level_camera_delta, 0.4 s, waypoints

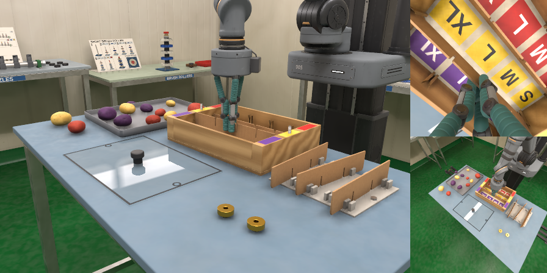R 65 273 897, 0 100 0, 74 0 67, 7. Base. Camera 336, 0 32 95, 100 0 0

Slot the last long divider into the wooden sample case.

R500520500500499500515 B500500500
